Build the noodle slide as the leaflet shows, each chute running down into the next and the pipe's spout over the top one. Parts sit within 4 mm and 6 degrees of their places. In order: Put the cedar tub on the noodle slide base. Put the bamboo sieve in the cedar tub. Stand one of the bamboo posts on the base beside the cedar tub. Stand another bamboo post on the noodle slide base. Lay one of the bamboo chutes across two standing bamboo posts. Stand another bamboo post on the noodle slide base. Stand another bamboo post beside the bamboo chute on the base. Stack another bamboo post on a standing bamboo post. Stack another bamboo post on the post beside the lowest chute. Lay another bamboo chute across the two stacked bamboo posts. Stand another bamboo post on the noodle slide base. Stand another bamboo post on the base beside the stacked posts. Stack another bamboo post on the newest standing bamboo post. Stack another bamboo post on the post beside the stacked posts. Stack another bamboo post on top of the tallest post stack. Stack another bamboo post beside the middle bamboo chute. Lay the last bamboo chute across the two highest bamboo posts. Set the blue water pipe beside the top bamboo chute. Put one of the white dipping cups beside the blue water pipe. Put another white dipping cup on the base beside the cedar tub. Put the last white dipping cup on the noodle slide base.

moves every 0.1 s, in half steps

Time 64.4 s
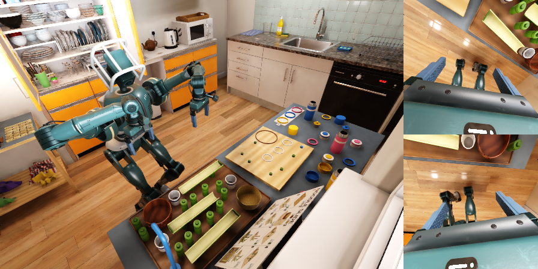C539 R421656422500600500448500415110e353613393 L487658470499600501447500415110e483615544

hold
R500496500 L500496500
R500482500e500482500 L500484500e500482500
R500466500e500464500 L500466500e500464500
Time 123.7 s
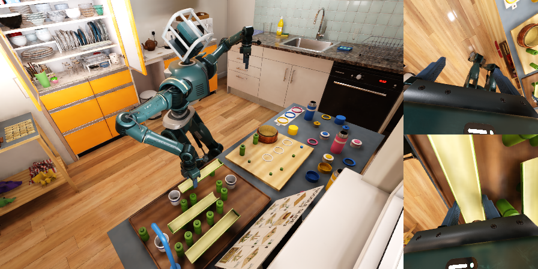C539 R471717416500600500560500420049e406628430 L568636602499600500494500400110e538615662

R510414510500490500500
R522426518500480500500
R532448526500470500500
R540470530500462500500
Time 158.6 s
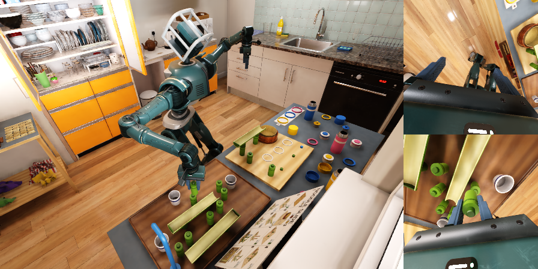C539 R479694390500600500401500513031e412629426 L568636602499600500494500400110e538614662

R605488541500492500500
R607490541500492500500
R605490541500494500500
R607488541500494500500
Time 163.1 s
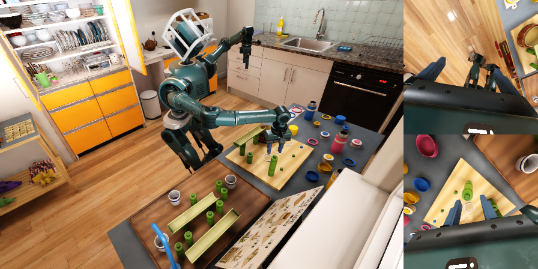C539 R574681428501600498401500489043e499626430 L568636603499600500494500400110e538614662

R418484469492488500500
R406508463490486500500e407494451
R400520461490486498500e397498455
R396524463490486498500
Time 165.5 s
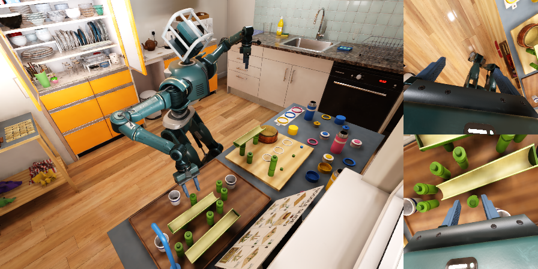C539 R475705391522593469418500442048e398630437 L568636603499600500494500400110e538614662

R500516498
R500534496
R500560496e518506484
R500574498e522510480 Le502504500
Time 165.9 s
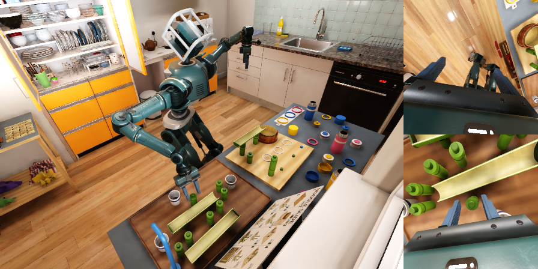C539 R475710390522593469418500442048e400630435 L568636602499600500494500400110e538615662

R500556500
R500524500
R498508502
hold
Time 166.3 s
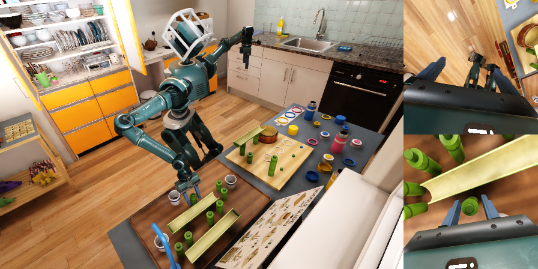C539 R475720390522593469419500442048e403631432 L568636603499600500494500400110e538615662

hold
R500500500500500500476
hold
hold
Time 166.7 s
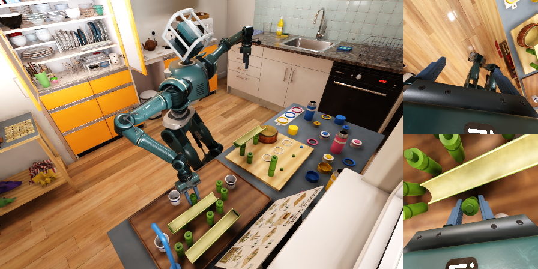C539 R475720390522593469419500442031e403631432 L568636602499600500494500400110e538615662

hold
hold
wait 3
R500476500
R502448500
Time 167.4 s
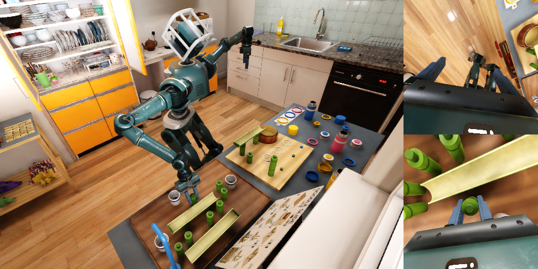C539 R475718390522593469418500442030e402631433 L568636602499600500494500400110e538615662

R504424504
R508414510e476500522
R526422522
R548442537
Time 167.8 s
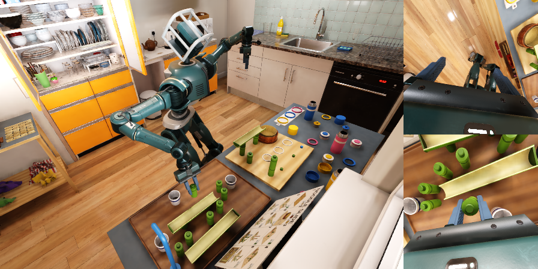C539 R477702392522593469418500442030e398630437 L568636603499600500494500400110e538615662

R571462553
R583476565
R589482569
R589484569
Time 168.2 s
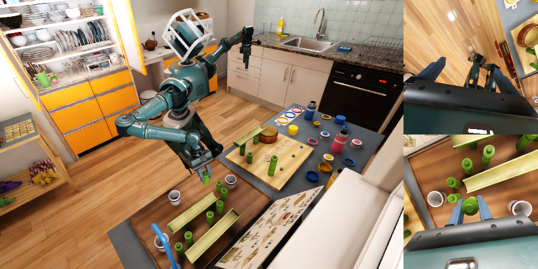C539 R494696405522593469418500442030e408630429 L568636602499600500494500400110e538615662

R589484569
R589482569
R589482569
R589482571e614496461
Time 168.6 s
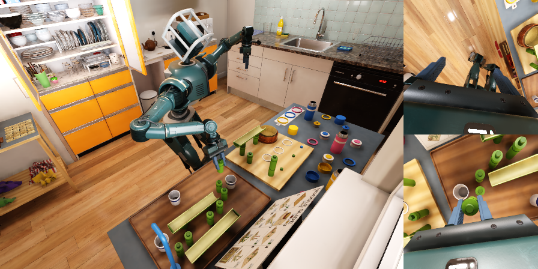C539 R512692419522593469418500442030e428630418 L568636602499600500494500400110e538615662

R589482569e620490471
R589480569e624486482 Le498498502
R587482569e626488496
R589482569e622486504
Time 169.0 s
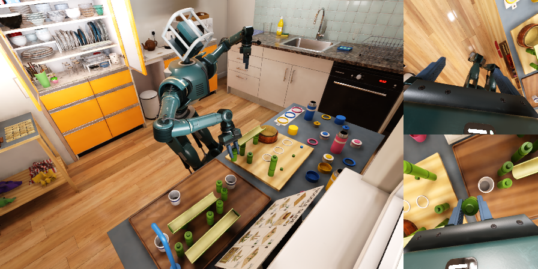C539 R531688434522593469418500442030e454628414 L568636602499600500494500400110e538615662

R589482569e624488516
R587484569
R577496563502498500500
R565510551
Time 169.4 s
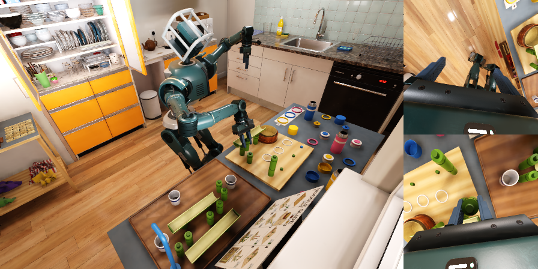C539 R549686448522593469418500442030e478626419 L568636603499600500494500400110e538615662

R546530535
R526540520
R510530508
R502512502
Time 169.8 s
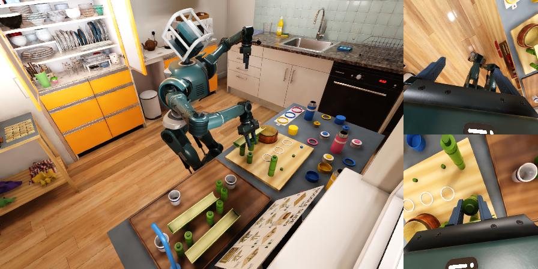C539 R555692453522593470419500442030e486629422 L568636602499600500494500400110e538615662

hold
hold
hold
R498514498
R498528496
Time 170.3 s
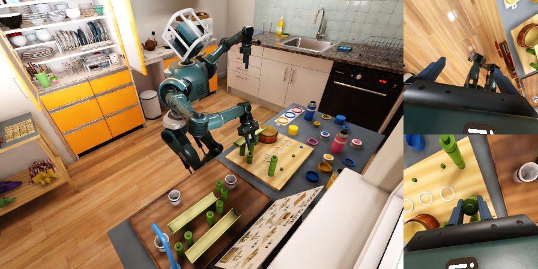C539 R555694453522593470419500442030e486629422 L568636603499600500494500400110e538615662

R498530496
R500520498
R500516500
R500516502
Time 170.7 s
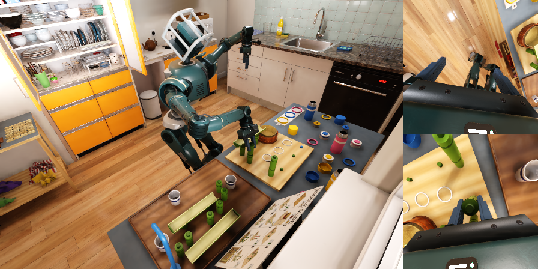C539 R555699453522593470419500442030e486631422 L568636603499600500494500400110e538615662

R500514500
R500510500
R500506500
hold
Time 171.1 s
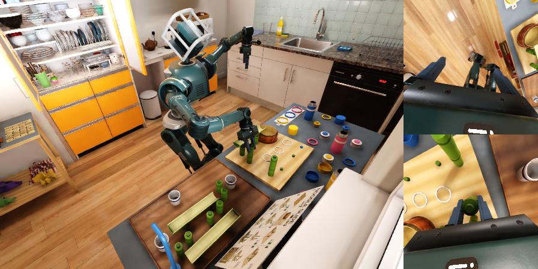C539 R555700453522593470419500442030e486633422 L568636602499600500494500400110e538615662

hold
hold
R500502500500500500513
hold
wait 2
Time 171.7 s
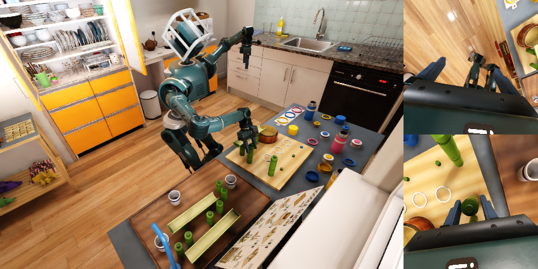C539 R555701453522593470419500442043e487633422 L568636602499600500494500400110e538615662

R500496500
R500476500
R500450500
R498426500
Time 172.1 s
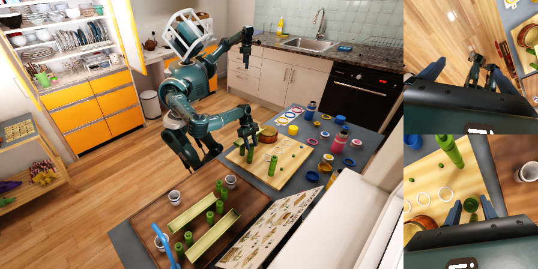C539 R555694453522593470419500442043e486631422 L568636602499600500494500400110e538615662

R494412498500502500500
R478416486500508500500
R460432470500516500500
R441462455500524500500
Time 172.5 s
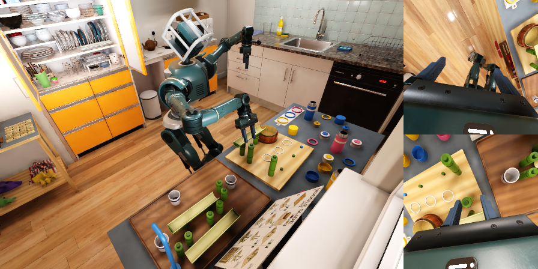C539 R549678449520593468414501448043e481624420 L568636603499600500494500400110e538615662

R425488445500530500500e430492479
R415504439500534502500
R409510435500536502500
R407512433500536500500
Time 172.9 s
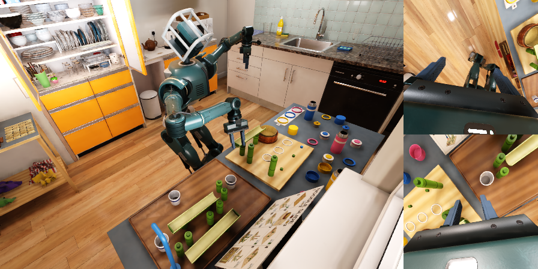C539 R531679436511593464404500471043e464624415 L568636602499600500494500400110e538615662

R407514433500536500500
R407512433500536502500
R409512433500536502500
R409512435500536500500
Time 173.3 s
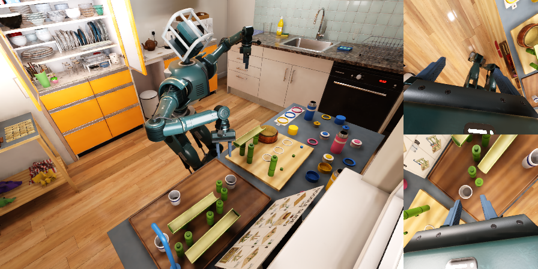C539 R514681423503593463400500493043e443627415 L568636602499600500494500400110e538615662

R407512435500536500500
R407510435500536500500
R409510435498536502500
R409512435498534502500
